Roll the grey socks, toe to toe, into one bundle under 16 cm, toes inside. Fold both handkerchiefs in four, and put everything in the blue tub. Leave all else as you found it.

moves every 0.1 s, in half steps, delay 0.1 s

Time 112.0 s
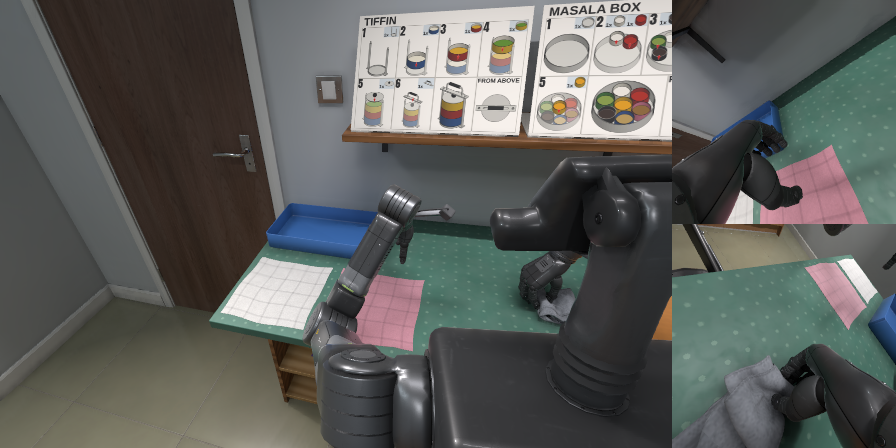C533 R619678414524597502403524493015t515531625i521562627m504560626r488557621l472559609e668618352 L531645434500600500486500401060t515491624i521416626m504416625r488415622l472413609e484653377

Rt502524491i499481494m501491496r500494500l500494500
Rt504536482i499474490m501487494
hold
Rt503529487i501481492m500492496
Rt503527488i504481493r500498500
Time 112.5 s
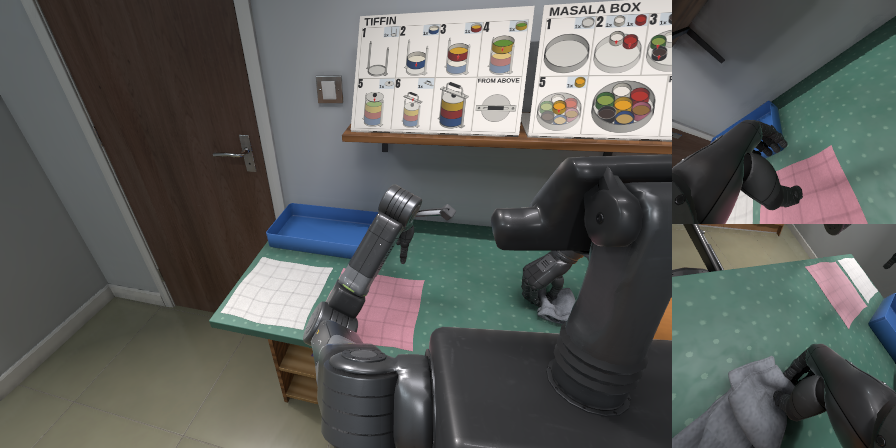C533 R620678414525597502403525494006t515536623i516558625m504556625r488553622l472553609e669618351 L532645434500600500486500401060t515491624i521416626m504416625r488415622l472413609e484653377

Rm501492496r500497500l501499500
Rt502524490i501482493
Rt501521492i500484494m501493497r500497499l500498500
Rt500518494i500486495m500494498l500499500
Rt500516495i499487496
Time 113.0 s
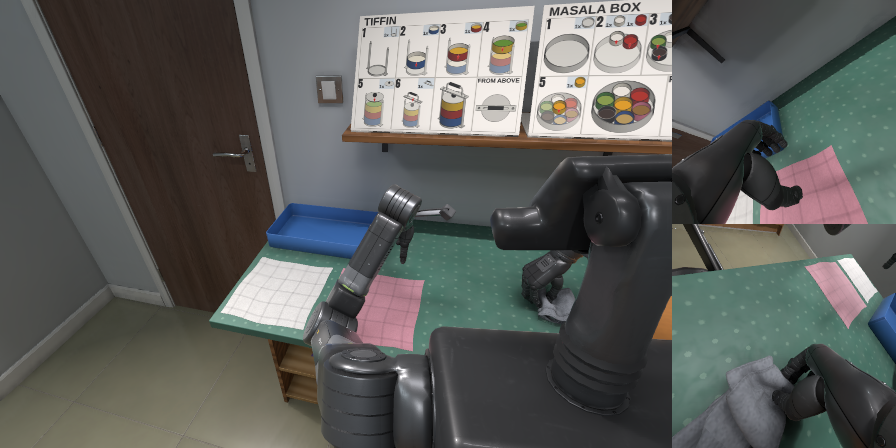C533 R620678414524597502403525494007t517536623i521558626m505556625r487551622l472551609e669618351 L532645434500600500486500401060t515491624i521416626m504416625r488415622l472413609e484653377

Rt500515495i499488496m500495498
R504504495498500501500m500494498l500499500
R512486492499502510500t501522492i499484494m500493497r501498499
R519462490497504521500t501525490i499483493m500492496
R527450487498508530500i499482493
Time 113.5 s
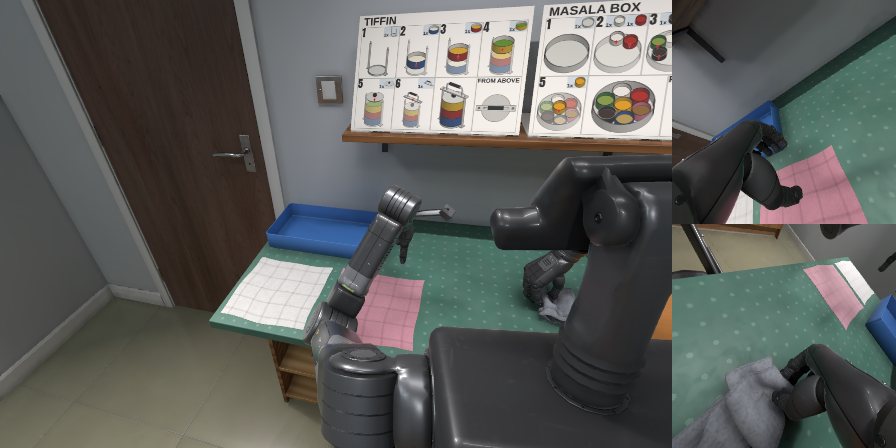C533 R621677414521598501402521494006t517535624i521557626m504556626r487551622l472550609e669618351 L531646434500600500486500401060t515491624i521416626m504416625r488415622l472413609e484653377

R532450486499510534500t501525490r500497500
R533460485500510536500m501492496
R532464486501510538500
R533472485501512538500
R533476485502514535500
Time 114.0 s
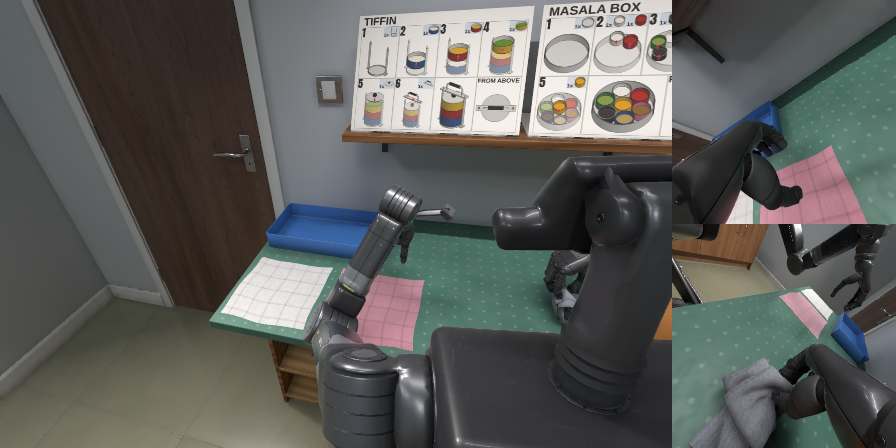C533 R628667411491600501400491502006t518536624i523557626m504555626r487550623l472550609e677620341 L532645434500600500486500401060t515491624i521416626m504416625r488415622l472413609e484653377

R537482483502514535500
R540490481503514537500m500491496e521510455
R544500480504516536500t500525490
R548508478505518533500l500499500
R545518477505518530500
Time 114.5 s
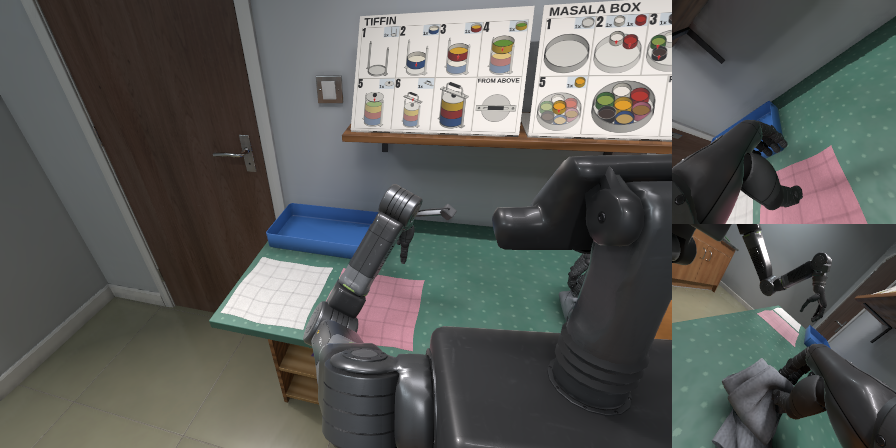C533 R636664407465593505407464512005t518536624i523557626m504555626r487550623l472550609e682622329 L532645434500600500486500401060t515491624i521416626m504416625r488415622l472413609e484653377

R544528476504518528500i496482493
R537532480504516524500
R529532486504512517500t501525490i497481493r500497499e500528474
R515520490503508508500e498522487
hold
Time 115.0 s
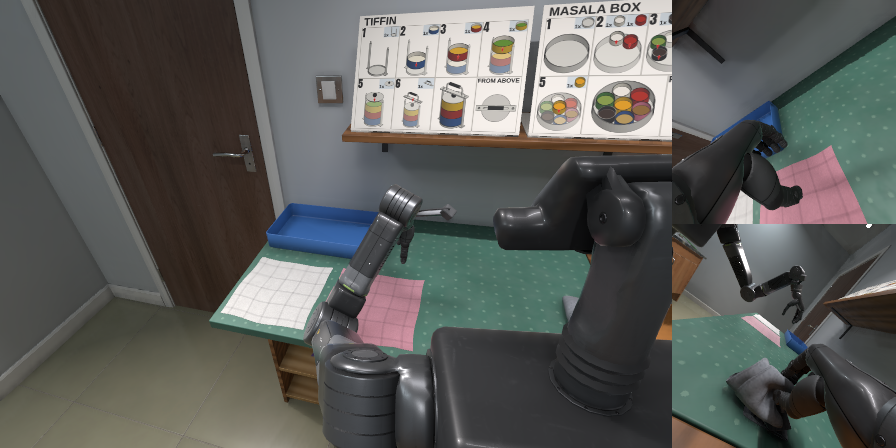C533 R646671403446583515420444523005t516537624i519558627m504555626r487549623l472549609e685628319 L532645434500600500486500401060t515491624i521416626m504416625r488415622l472413609e484653377

R499498498i501480492m501491496r501498499
R499498498500500500500t502526489
hold
hold
Ri494482493m500490495
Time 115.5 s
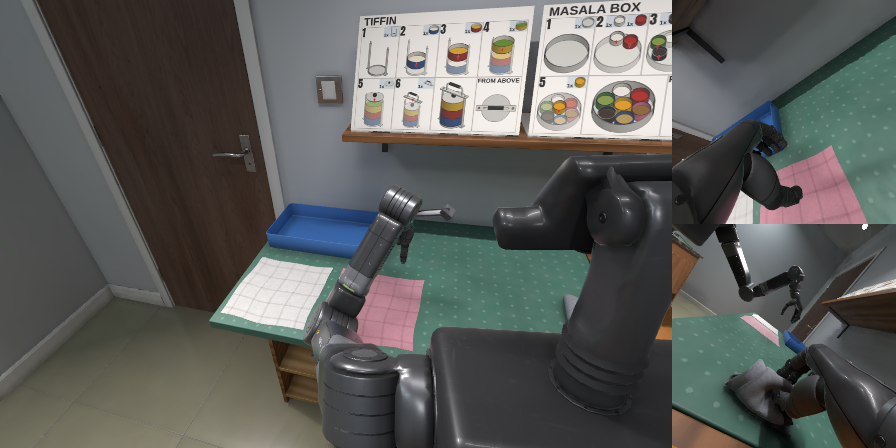C533 R646671402446582516421443524005t518536624i526556627m505556626r487549623l472549609e684629318 L532645434500600500486500401060t515491624i521416626m504416625r488415622l472413609e484653377

hold
hold
hold
Ri496481492
R500498500
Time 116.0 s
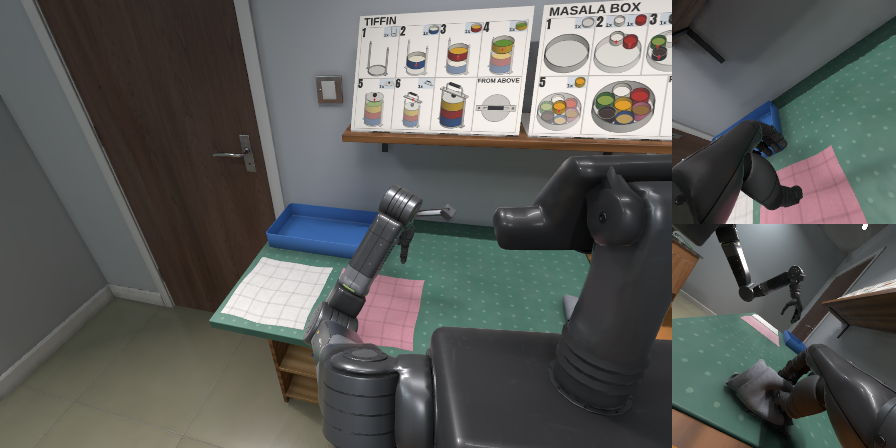C533 R646671402446583516421444524005t517536624i524556627m504555626r487549623l472549609e684629318 L532645434500600500486500401060t515491624i521416626m504416625r488415622l472413609e484653377

R509502506502498503500
R517504511503496508500
R520506513504496509500e482526531
R522508512504496509500e479528530
R522510507503494508500e478528532
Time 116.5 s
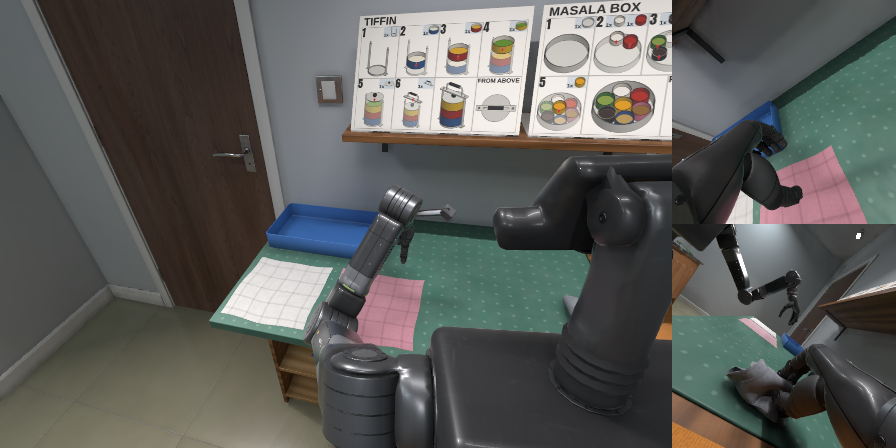C533 R650672405441579516423439521005t517536624i525556627m504555626r487549623l472549609e682632322 L532645434500600500486500401060t515491624i521416626m504416625r488415622l472413609e484653377

R518510502501494509500e479522530
R510506501e486514519
Re493506507
hold
hold
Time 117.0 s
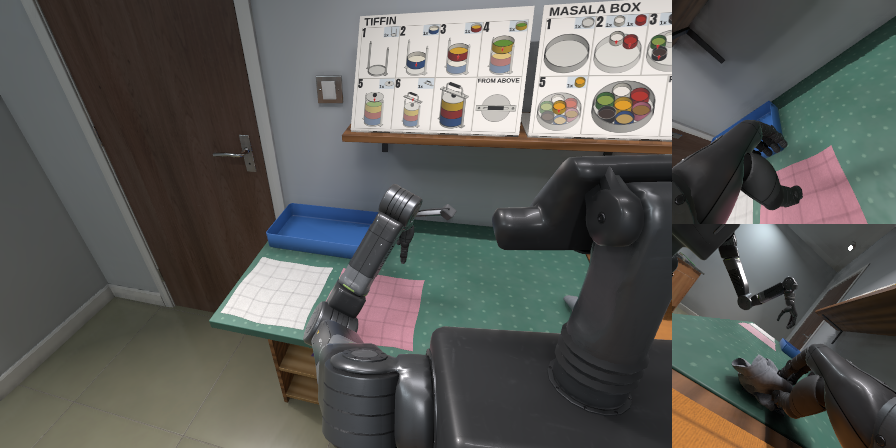C533 R653674406437576515426435518005t518536624i525556627m504555626r487549623l472549609e679636327 L532645434500600500486500401060t515491624i521416626m504416625r488415622l472413609e484653377

R499500498
hold
hold
hold
hold
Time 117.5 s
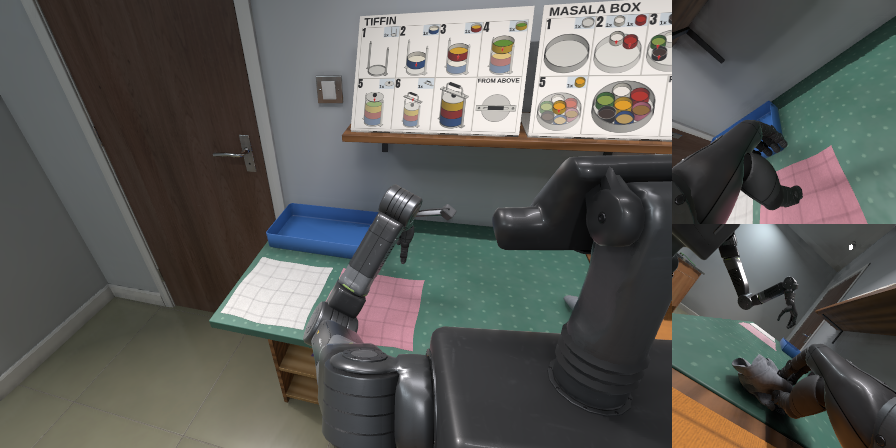C533 R653674405437576515426435518005t518536624i525556627m504555626r487549623l472549609e679637327 L532645434500600500486500401060t515491624i521416626m504416625r488415622l472413609e484653377

hold
hold
hold
hold
hold
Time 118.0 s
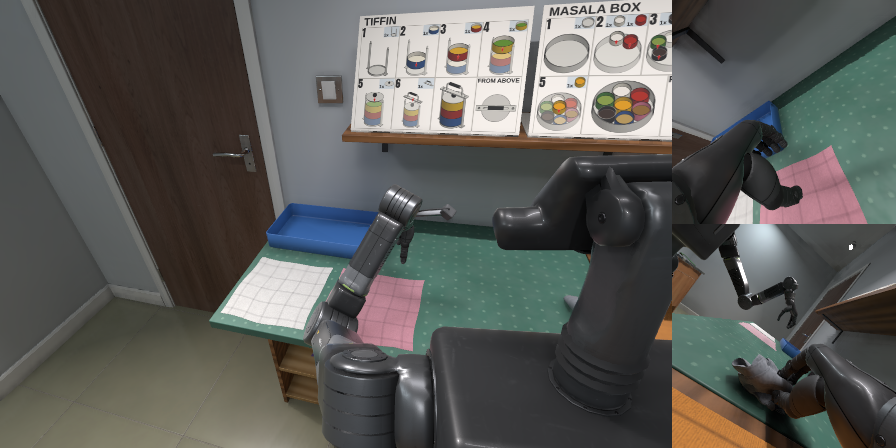C533 R653674405437576515426435518005t518536624i525556627m504555626r487549623l472549609e679637327 L532645434500600500486500401060t515491624i521416626m504416625r488415622l472413609e484653377

hold
hold
hold
hold
hold
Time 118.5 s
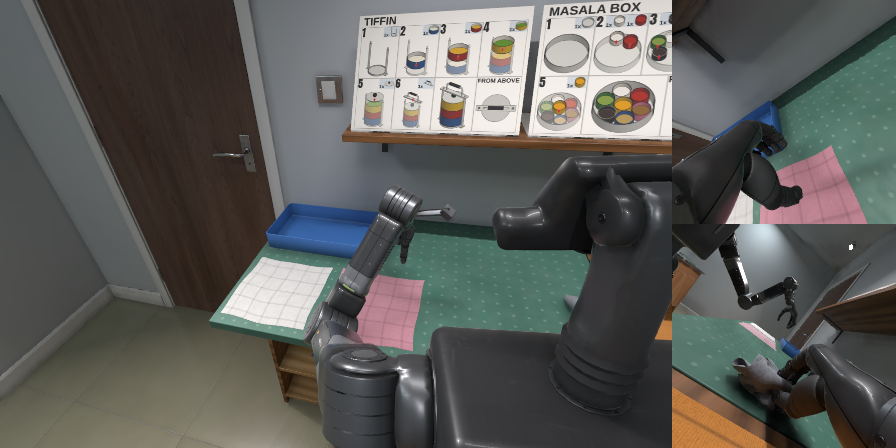C533 R653674405437576515426435518005t518536624i525556627m504555626r487549623l472549609e679637327 L532645434500600500486500401060t515491624i521416626m504416625r488415622l472413609e484653377

hold
hold
Rt500525490i495484493m500492496r500499500l499501500
R499496498t498504499i497501500m500509501r498517504l495516503
Rt497471503i499530502m500532503r498539504l496539500e497508499
